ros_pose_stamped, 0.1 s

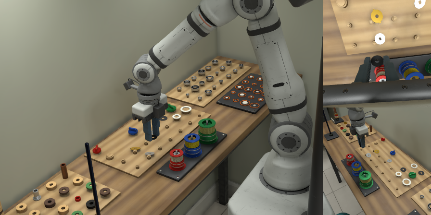R 453 114 102, 1 0 -100, -11 -99 -1, 25. Camera -362 1234 994, 49 -71 -50, -84 -53 -7
pose: {position: {x: 0.4534, y: 0.1136, z: 0.1020}, orientation: {x: -0.998, y: 0.056, z: -0.005, w: 0.003}}
gripper: {position: 0.0252}

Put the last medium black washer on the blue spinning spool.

pose: {position: {x: 0.4087, y: 0.0710, z: 0.1136}, orientation: {x: -0.998, y: 0.056, z: -0.003, w: 0.001}}
gripper: {position: 0.0226}
